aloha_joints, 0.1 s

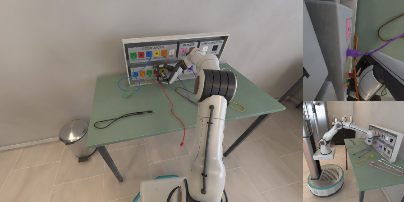R joints 16 40 68 22 94 59, 790 46 101, 38 92 -8, -16 -2 -99, 6, tips 25 47 154, 25 87 157, 9 62 105, -14 57 94, -31 57 83. Torso joints 313. Base. Camera 24 148 583, 71 -7 -70, -10 -100 0
[0.276, 0.692, 1.189, 0.383, 1.635, 1.034, 0.05, 0.025, 0.047, 0.154, 0.025, 0.087, 0.157, 0.009, 0.062, 0.105, -0.014, 0.057, 0.094, -0.031, 0.057, 0.083, 0.313, 0.000, 0.000, 0.000]

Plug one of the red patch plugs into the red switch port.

[0.290, 0.647, 1.298, 0.480, 1.558, 0.913, 0.04, 0.025, 0.047, 0.154, 0.025, 0.086, 0.156, 0.009, 0.062, 0.105, -0.014, 0.058, 0.094, -0.030, 0.055, 0.084, 0.313, 0.000, 0.000, 0.000]
